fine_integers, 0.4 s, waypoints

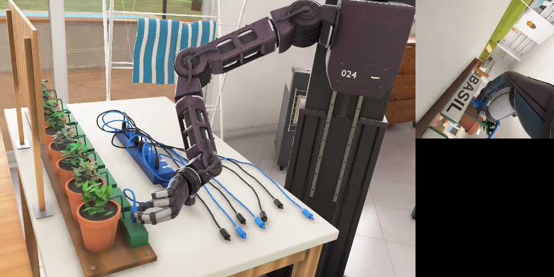R 537 -409 64, 55 -82 -16, 83 56 2, 8, tips 13 28 105, 20 48 105, 6 49 106, -8 36 47, -19 35 43. Base. Camera 1164 -142 536, -89 -20 -40, -26 96 9
53710,-40915,6420,8550,15632,-6946,793,1273,2803,10461,1963,4799,10498,566,4912,10577,-844,3644,4687,-1878,3468,4259,0,0,0

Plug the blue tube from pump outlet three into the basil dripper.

53733,-41027,6055,8517,15685,-7021,0,1744,6080,8750,1675,3298,9833,412,3133,9629,-850,3656,4675,-1780,3468,4358,-12,-18,-8
